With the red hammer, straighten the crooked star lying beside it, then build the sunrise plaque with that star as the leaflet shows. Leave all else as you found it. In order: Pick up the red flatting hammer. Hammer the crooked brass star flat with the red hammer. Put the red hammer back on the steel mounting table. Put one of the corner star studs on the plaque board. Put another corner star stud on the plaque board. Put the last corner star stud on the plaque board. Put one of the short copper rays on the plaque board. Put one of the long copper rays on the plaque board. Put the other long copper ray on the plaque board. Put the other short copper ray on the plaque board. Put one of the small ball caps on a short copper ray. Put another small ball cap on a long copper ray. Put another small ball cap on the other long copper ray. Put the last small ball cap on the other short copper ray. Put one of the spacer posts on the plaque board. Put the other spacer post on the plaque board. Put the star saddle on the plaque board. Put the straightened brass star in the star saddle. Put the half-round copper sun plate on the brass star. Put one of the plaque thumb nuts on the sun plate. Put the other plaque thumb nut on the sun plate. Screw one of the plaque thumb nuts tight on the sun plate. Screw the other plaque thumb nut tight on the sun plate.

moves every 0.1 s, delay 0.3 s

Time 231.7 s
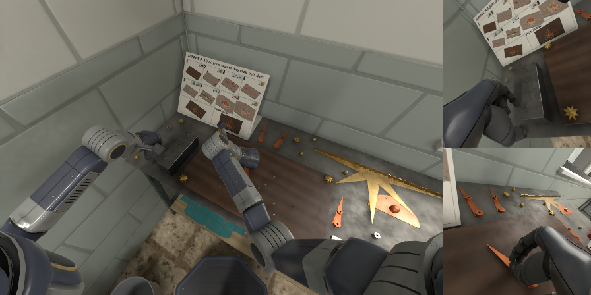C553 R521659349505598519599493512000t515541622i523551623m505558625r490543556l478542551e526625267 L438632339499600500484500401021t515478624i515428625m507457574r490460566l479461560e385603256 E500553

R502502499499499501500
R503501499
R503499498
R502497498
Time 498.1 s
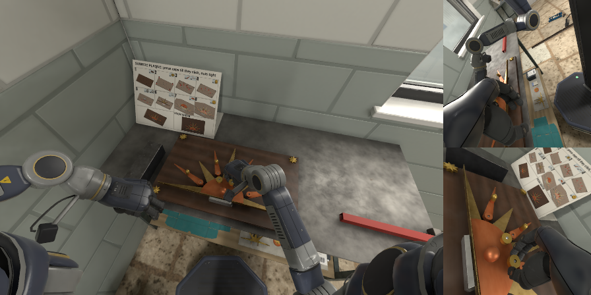C553 R505656325498600503460496591016t514531624i524563626m506562625r490543556l478542550e548633234 L445624286504600499400504500032t515477624i524430626m506429625r490460566l478461560e371540239 E500553

Rt500496500i500503500m500504500
Rt501494500i500506500m500508500r500498504l500499503
Rm500507500r500499504
Rt501497500i501503500m500504500r500498507l501498506
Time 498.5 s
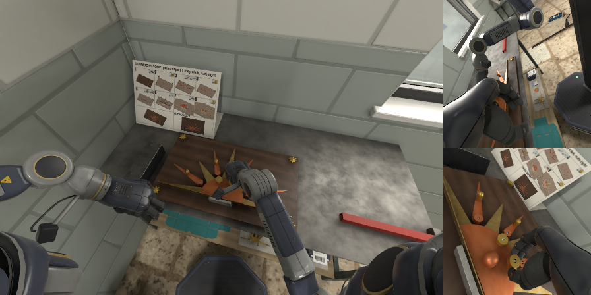C553 R505657325499600504465496594024t513527624i523567626m506566625r490543556l478542550e546633233 L445624286504600499400504500032t515477624i524430626m506429625r490460566l478461560e370540239 E500553

Rl500499503
R501499500t501499500r500500503
R499499505498500500500r500500502l500500502
R497499509496500499500r500500502
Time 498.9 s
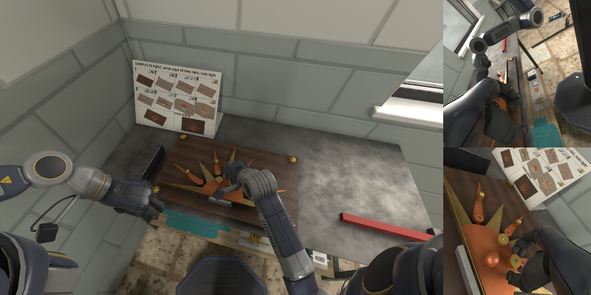C553 R505657325499600504465496594034t514523624i524571626m506572625r490541562l478540556e546633233 L445624286504600499400504500032t515477624i524430626m506429625r490460566l478461560e370540239 E500553

R499499508
R500499504499500500500r500500502l501500502
Rt500504500
R500499499
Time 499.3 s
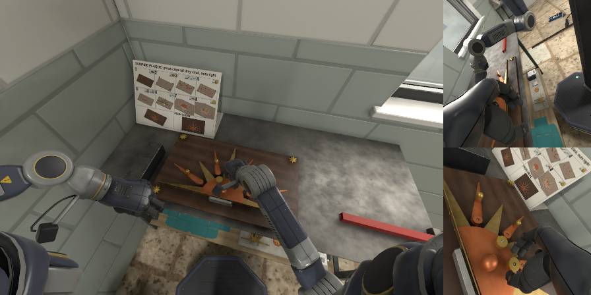C553 R504656328500600500465500594037t515520624i524571626m506572625r490541565l478540558e560633247 L445624286504600499400504500032t515477624i524430626m506429625r490460566l478461560e370540239 E500553

Rt499506500l500499501
R497500500t500507499
R493500501t500507499
R492500503t501508499
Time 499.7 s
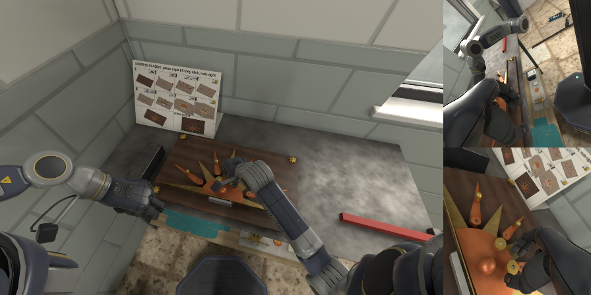C553 R504656328500600500465500594038t515519625i524571626m506572625r490541566l479540559e560632248 L445624286504600499400504500032t515477624i524430626m506429625r490460566l478461560e370540239 E500553

R493500506t502510499
R496499509t502512499
R500499511t500514498
R505500511t498515498
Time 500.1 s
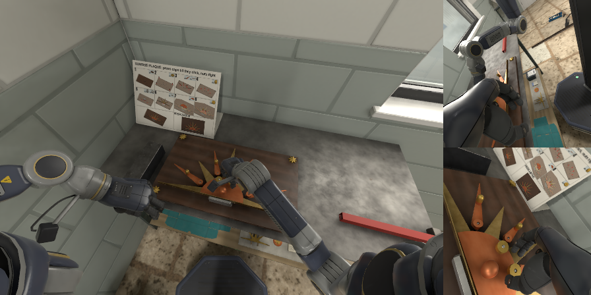C553 R501656329500600499465501594040t514516625i524571626m506572625r490541566l478539560e562631253 L444624286504600499400504500032t515477624i524430626m506429625r490460566l478461560e370540240 E500553

R509500510t495512497
R512500506t492508498
R514500502t490502499
R513500497t491496501
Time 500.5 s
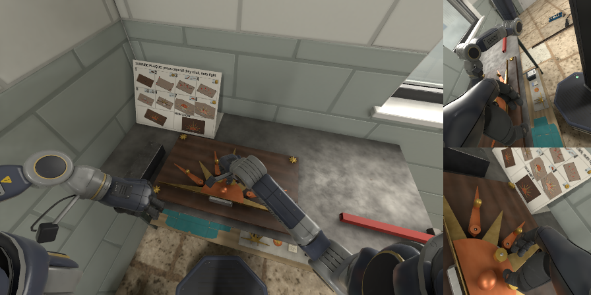C553 R500656332500600499465501594031t523526624i524571626m506572625r490541566l478539560e564630257 L445624286504600499400504500032t515477624i524430626m506429625r490460566l478461560e371540239 E500553

R510500492t493492502
R506501489t495489502
R502501488t498487502
R497501488t502486502
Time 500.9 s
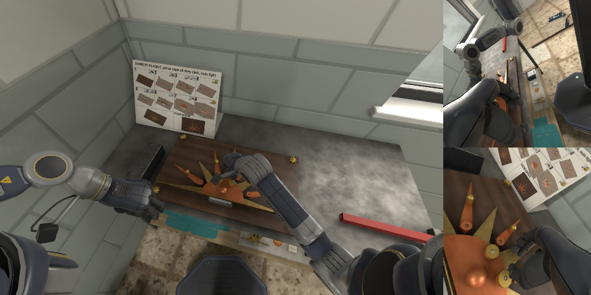C553 R505656333500600500465500594022t513535622i524571626m506572625r490541566l478539560e563631252 L445624286504600499400504500032t515477624i524430626m506429625r490460566l478461560e370540239 E500553

R494500490t504488502
R491499493t507492502
R489500497t508496501
R491500501t506500501
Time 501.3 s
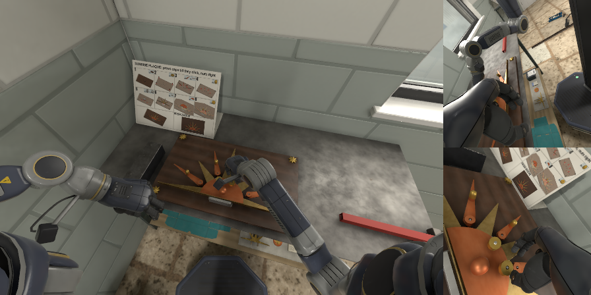C553 R505656329500600500465500594034t508523623i524571626m506572625r490541566l478539560e560632247 L444624286504600499400504500032t515477624i524430626m506429625r490460566l478461560e370540239 E500553

R493500505t505504500
R496500508t503506500
R500500509t501508499
R504499509t499510499
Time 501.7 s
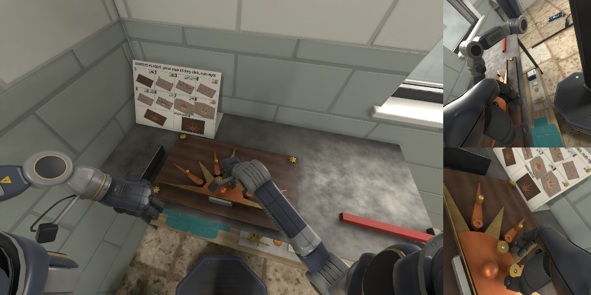C553 R501656329500600500465500594042t516514625i524571626m506572625r490541566l478539560e562631253 L445624286504600499400504500032t515477624i524430626m506429625r490460566l478461560e370540239 E500553

R508499509t496512499
R512499507t494513498e505499502
R515500504t492511498
R516500501t490511498
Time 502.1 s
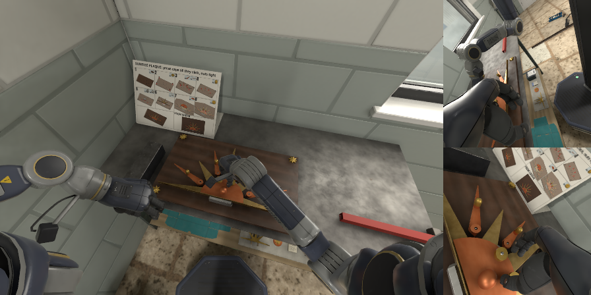C553 R500657332500600499465500594040t523517625i524571626m506572625r490541566l478539560e564630257 L445624286504600499400504500032t515477624i524430626m506429625r490460566l478461560e370540240 E500553

R516500498t486509499
R514500496t483506500
R512500495t480502500
R508500494t477498500
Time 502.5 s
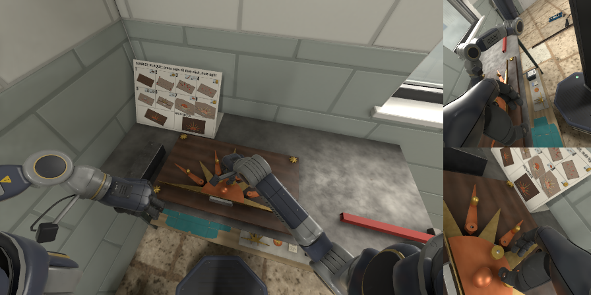C553 R503656332499600499465500594032t530525623i524571626m506572625r490541566l478539560e564631253 L445624286504600499400504500032t515477624i524430626m506429625r490460566l478461560e371540240 E500553

R505500494t475494500
R506500497t474491500
Rt474492499
R507499503t477498497
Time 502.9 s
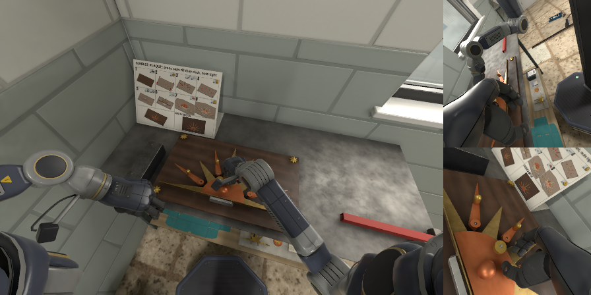C553 R503657328499600499465500594026t525530623i524571626m506572625r490541566l478539560e561632248 L445624286504600499400504500032t515477624i524430626m506429625r490460566l478461560e371539240 E500553

Rt489503498
R500500499t509500502
R505500499t516500503
R512501499t514501502i500499500m500499500
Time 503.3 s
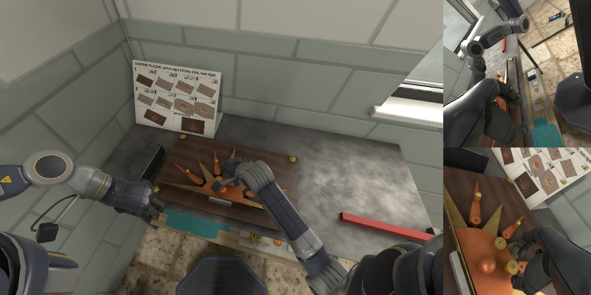C553 R504656329500600500465500594035t498522622i524571626m506572625r490541566l478539560e560632248 L445624286504600499400504500032t515477624i524430626m506429625r490460566l478461560e370540239 E500553

R508502494502500501500t508502501
R497501487504500501500m500499500
R494499488
Rt501500500
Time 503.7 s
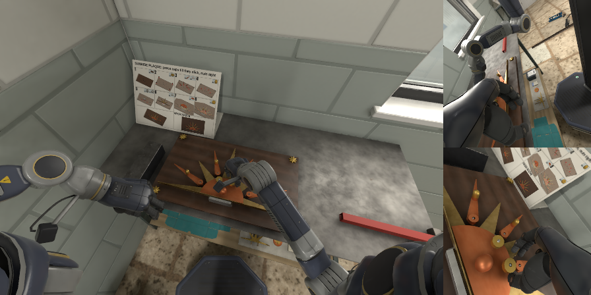C553 R507657329500600500465500594034t512522624i524571626m506571625r490541566l478539560e555633241 L445624286504600499400504500032t515477624i524430626m506429625r490460566l478461560e370540239 E500553

R500500499
hold
hold
hold
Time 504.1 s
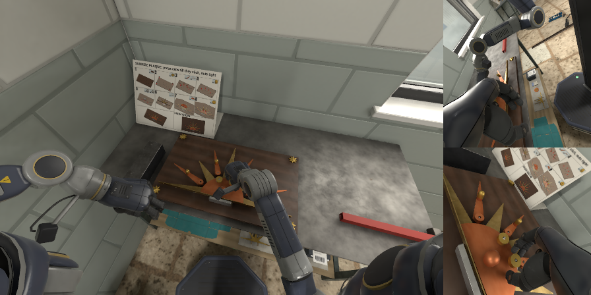C553 R505657325499600503465497594032t515524625i524570626m506571625r490541566l478539560e545633233 L445624286504600499400504500032t515477624i524430626m506429625r490460566l478461560e371540240 E500553

hold
R501492499500496501500
R501484500500491501500
R502486500500477500500
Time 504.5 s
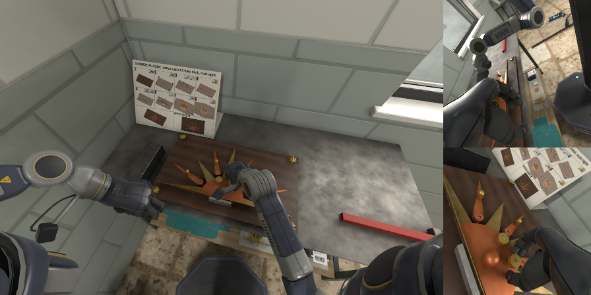C553 R505657325499600503465497594032t515524625i524570626m506571625r490541566l478539560e545633233 L445624286504600499400504500032t515477624i524430626m506429625r490460566l478461560e370540239 E500553

R502494499500461500500
R502498499500451501500
R501500499500449501500e556478553
R502501500500464501500
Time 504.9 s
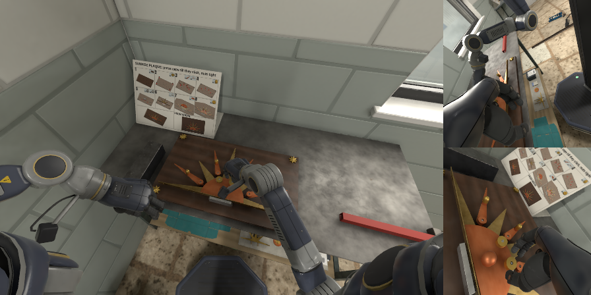C553 R505652325499600503442497582032t515524625i524570626m506571625r490541566l478539560e559633244 L445624286504600499400504500032t515477624i524430626m506429625r490460566l478461560e370540239 E500553

R502504500500484501500
R500509499
R500512499t500503500i500496500m500498500
R501510499t500506500i500493500m500495500
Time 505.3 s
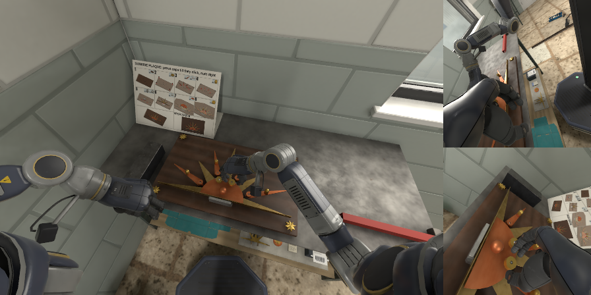C553 R505653325497600501406497535032t515524625i524570626m506571625r490541566l478539560e575626259 L444624286504600499400504500032t515477624i524430626m506429625r490460566l478461560e370540239 E500553

Ri500493500m500495500
Rt500505500i500493500m500495500
Rt500505500i500498500m500499500
Rt500505500i500498499
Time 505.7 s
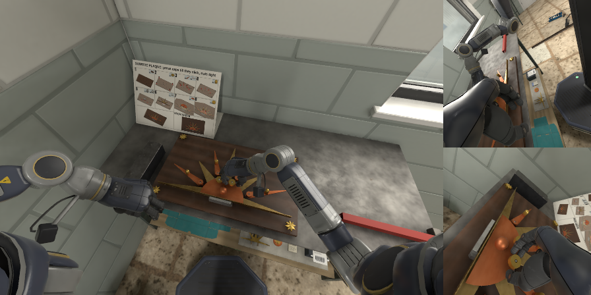C553 R505657325497600501406496533024t515527625i524566626m506568625r490541566l478539560e574627257 L445624286504600499400504500032t515477624i524430626m506429625r490460566l478461560e370540239 E500553

Rt500503499i499495499m500497499
Rt501514495i498488497m499491497r500500498l500501498
Rt502525490i497483494m499486494r500500497l501500497
Rt503530487i497481493m499484493l501501497
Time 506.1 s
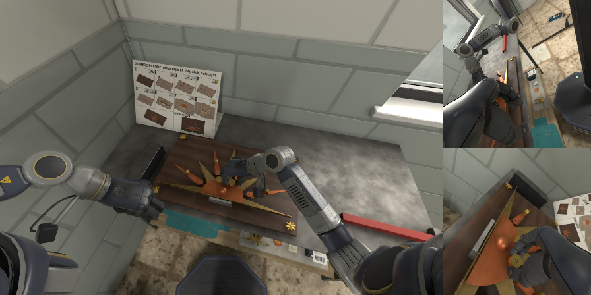C553 R505657325497600501406496533019t516531625i524563626m506566626r490541566l478539560e574627257 L445624286504600499400504500032t515477624i524430626m506429625r490460566l478461560e370540239 E500553

Rr500500497l501501497
Rr500500497
R501499499500501500500m500486494r500500497l500500498
R501500499500514500500t501520492i497486495m500490496r500500497l500500498
R500500498500532500500l500500498
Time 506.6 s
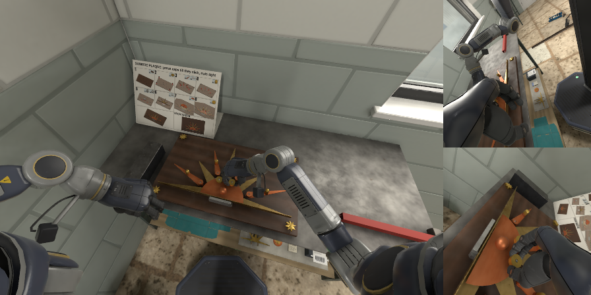C553 R505657325497600501406496533015t516533624i525561626m505564625r490541562l479540556e574627257 L445624286504600499400504500032t515477624i524430626m506429625r490460566l478461560e370540239 E500553

R500500498500542500500t502521492m500489496r500501497l500501498
R500499500500543500500t504524491i496485494m500488495l500501498
R501499500500543499500t506528489i496483494m500486494r500501498e430501456
R501500499500545499500t506530488m500486494r499501498l500501499
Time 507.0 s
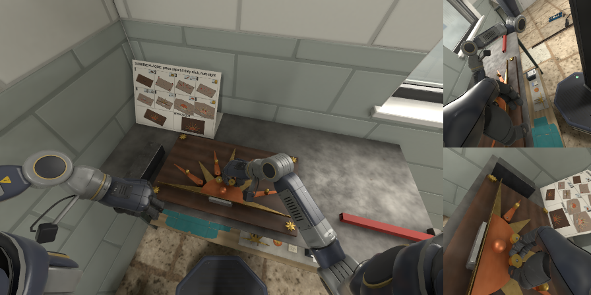C553 R505657325497600502426496568015t513533624i525561626m506564625r490541559l479540553e560633243 L445624286504600499400504500032t515477624i524430626m506429625r490460566l478461560e370540239 E500553

R501500499501535499500i496483493l500501499
R502499499501516499500r500501499
R502499499500504499500t506527489i495484494m499487495r500501499
Rt505521492i496487495m499490496
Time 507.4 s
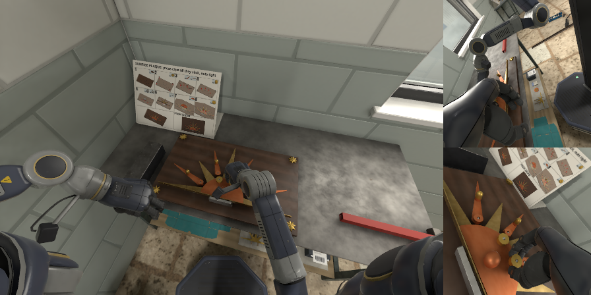C553 R505657325498600503479496598014t514532624i526560626m506564625r490542556l478542551e535631228 L445624286504600499400504500032t515477624i524430626m506429625r490460566l478461560e371540240 E500553

Rt506524491i496486495m500489496
Rt505527489i496483494m500488495
R502500499500510499500t505530487i496481493m500487494
R502501499500529499500t504530487
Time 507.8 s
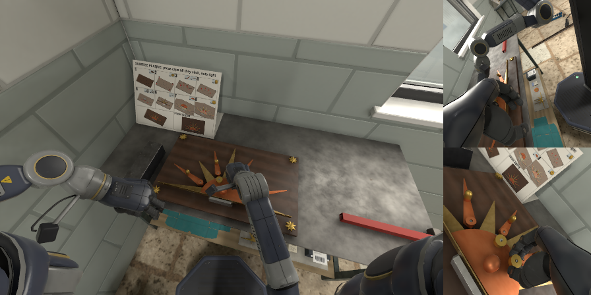C553 R505657325499600503482497598015t515532624i525561626m506563625r490543556l478542551e533631227 L445624286504600499400504500032t515477624i524430626m506429625r490460566l478461560e370540239 E500553

R501501498500542500500t503527489i497482493m500488495e448480489
R501500498500546500500t503528488i496481493m500488495
R501500499500546499500t503529487i495481492m500487494
R501500499500546499500e453474516
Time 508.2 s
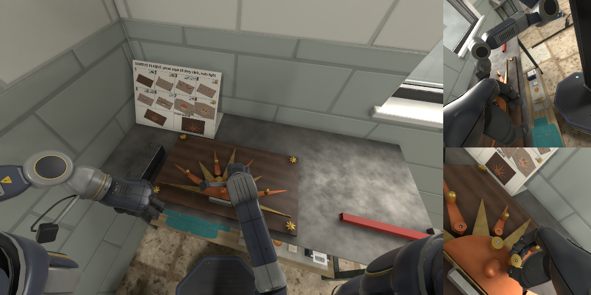C553 R505658325500600503519497598015t516533624i525561626m506563625r490543556l478542551e520626224 L445624286504600499400504500032t515477624i524430626m506429625r490460566l478461560e370540239 E500553

R501500499500535499500
R502499499500517499500
Rt503527489i498482493m500489495
Rt503529488m500488495
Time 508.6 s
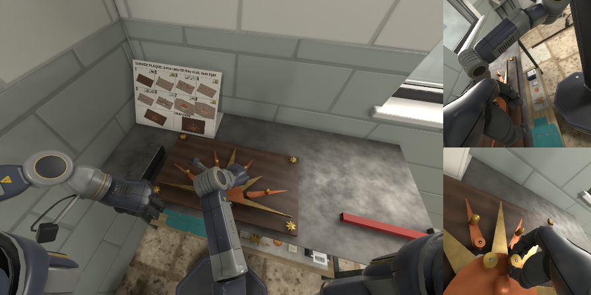C553 R505657325503600502573496568015t516532624i523562626m506563625r490543556l478542551e501615228 L445624286504600499400504500032t515477624i524430626m506429625r490460566l478461560e371539239 E500553

Rt503530487i497481492m500487494
Rt502525491i496485495m500490496
Rt501510497i498494498m500496498
R502498499500499500500t500499500i499501500m500501500
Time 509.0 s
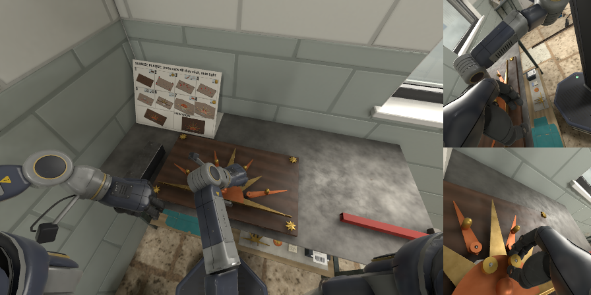C553 R505657325503600502576496565015t516532624i526561626m506563625r490543556l478542551e500615229 L445624286504600499400504500032t515477624i524430626m506429625r490460566l478461560e371539239 E500553

R502491498500496500500t500498500i500502500m500502500
R501483498500490500500t500497500i500503500m500503500
R501486498500474501500t500497500i500504500m500504500
R501495498500457501500t500494500i499508499m500506500r500499502l500500502e535522484
R502498499500449500500t499495500m500504500r500498506l501498505e548528490
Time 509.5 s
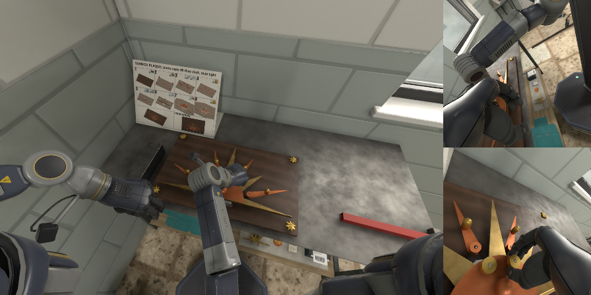C553 R505655325503600502573496568020t516529625i526563626m506565625r490543556l478542551e500615228 L445624286504600499400504500032t515477624i524430626m506429625r490460566l478461560e371539239 E500553

R502499500500449500500i499504500r500499505l501497505
R501499500500450501500i499501500r500499503l501498505e556526513
R501499500500450501500r500498503l500500503
R501499500500454501500r500498503l500500502
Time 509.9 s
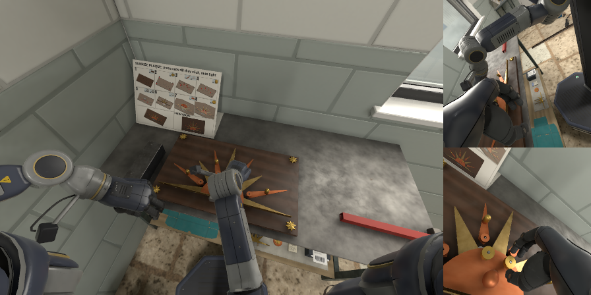C553 R505652325501600503519497598032t516524625i525571625m507570625r490541560l478541554e518625225 L445624286504600499400504500032t515477624i524430626m506429625r490460566l478461560e371540240 E500553

R501501498499460501500r500499503l500500502e515506522
R501502497499464501500e476497518
R500500499500470501500e463493518
R500499500500478501500r500501501e470492518
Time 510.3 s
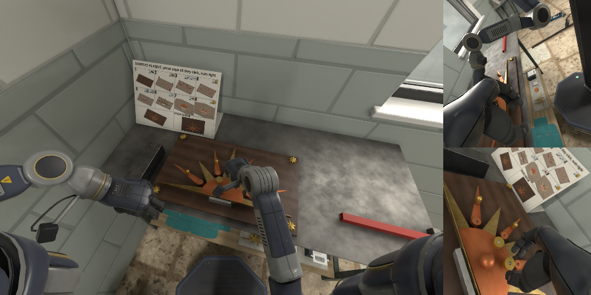C553 R505652325499600503451497587033t515523624i524571625m507570625r490539564l478539558e535632234 L445624286504600499400504500032t515477624i524430626m506429625r490460566l478461560e370540239 E500553

R501499500500484500500i500499500r500501501e478492516
R502500500500485500500e479492515
R502500500500486500500e470487517
R502499501501489500500e448473520
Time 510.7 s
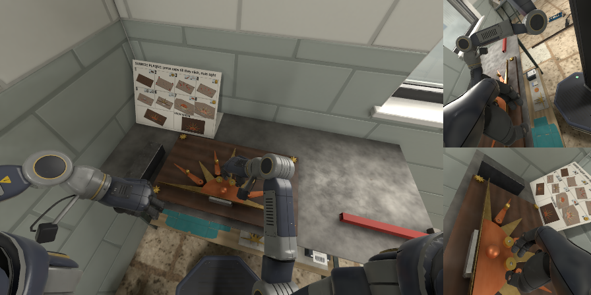C553 R505652325497600502421497561033t515523624i524571625m507570625r490540565l478539559e523629241 L445624286504600499400504500032t515477624i524430626m506429625r490460566l478461560e371540239 E500553

R501499499500492500500e445466518
R499500497
R500500497e492493503
R502500498
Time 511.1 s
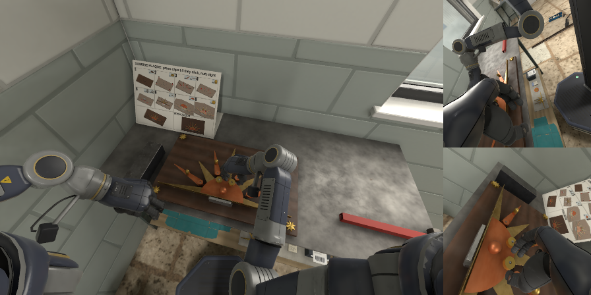C553 R505652326496600502411496545032t515523624i524570625m507570625r490540566l478539559e504619249 L445624286504600499400504500032t515477624i524430626m506429625r490460566l478461560e370539239 E500553

hold
hold
R500500500500522500500
R499501500501543500500i500501500e477482457
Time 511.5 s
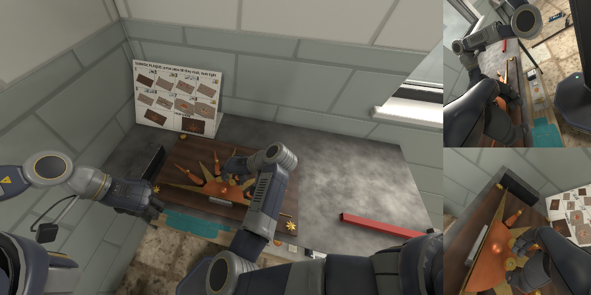C553 R505652325497600501410496543032t515523624i524570625m507570625r490540566l478539559e502617249 L445624286504600499400504500032t515477624i524430626m506429625r490460566l478461560e370540239 E500553

R499502499501551500500
R500505498500548500500t500499500m500501500
R500508502499530499500e484478481
R499510507497511498500e498498500
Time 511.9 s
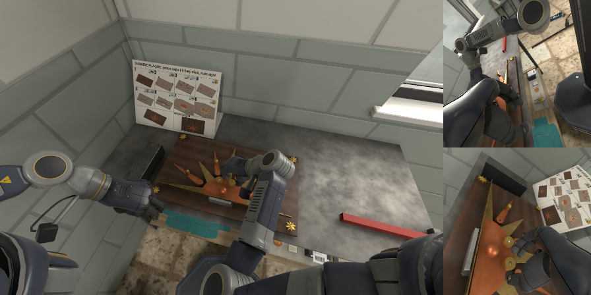C553 R505653326497600503434496575032t515523624i524570625m507570625r490540566l478539559e494610235 L445624286504600499400504500032t515477624i524430626m506429625r490460566l478461560e370540239 E500553

R495507509e502504506
R491502507
R490499506t500504499
R492499507t500507499
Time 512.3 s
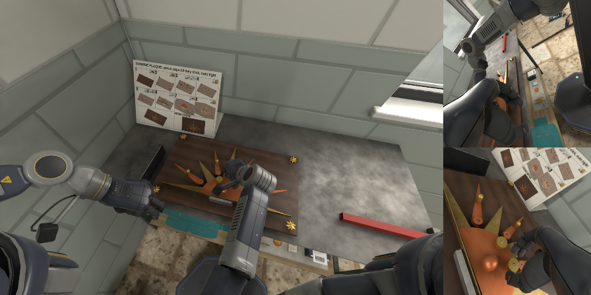C553 R504656328500600500466500594035t515521625i524571625m507571625r490540566l478539559e491606232 L445624286504600499400504500032t515477624i524430626m506429625r490460566l478461560e371540240 E500553

R495499509t501510499
R499499511t500514499
R505499511t498516498
R510499509t495516498
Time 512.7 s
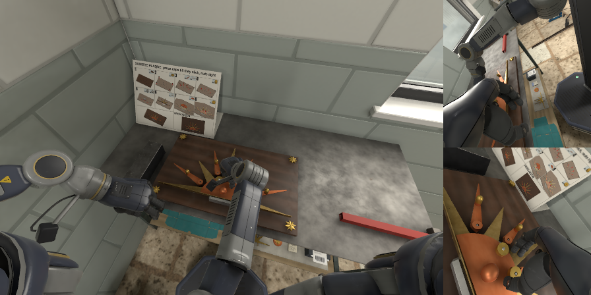C553 R501657330500600500466500594043t516513625i524571625m507571625r490540566l478539559e490605234 L445624286504600500400504500032t515477624i524430626m506429625r490460566l478461560e370540240 E500553

R513499505t492511498
R515499501t489507499
R514500496t490499500
R511500492t492494501
